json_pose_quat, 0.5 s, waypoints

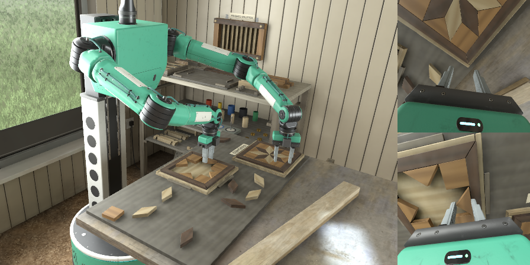R 452 79 774, 0 0 -100, 0 100 0, 37. L 750 206 816, 0 0 -100, 90 44 0, 50. Base. Camera 1193 -1166 1511, -50 78 -39, 83 56 5
{"right": {"position": [0.452, 0.079, 0.774], "rotation": [0.002, -0.001, -1.000, 0.001], "gripper": 0.037}, "left": {"position": [0.750, 0.206, 0.816], "rotation": [0.001, -0.529, -0.849, 0.002], "gripper": 0.050}, "base": [0.000, 0.000, 0.000]}

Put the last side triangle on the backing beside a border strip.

{"right": {"position": [0.452, 0.082, 0.772], "gripper": 0.049}, "left": {"position": [0.750, 0.205, 0.816], "rotation": [0.002, -0.535, -0.845, -0.002]}, "base": [0.000, 0.001, 0.000]}
